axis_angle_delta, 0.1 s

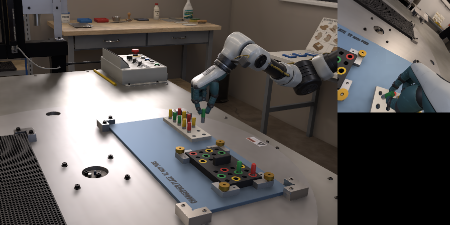R 508 -528 111, 0 0 -100, 86 -51 0, 1, tips 15 35 124, 17 56 125, 6 44 67, -10 41 59, -22 41 53. Base. Camera 1425 315 533, -64 -70 -33, -75 67 4

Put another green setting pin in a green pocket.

position: 3.8 5.1 0.1; rotation: -0.36 0.93 0.08 0.2; gripper: 0.0; thumb: 0.2 1.0 -0.3; index: 0.1 -1.0 -0.4; middle: 0.0 0.0 -0.3; ring: 0.0 0.1 -0.1; little: 0.0 0.1 -0.2
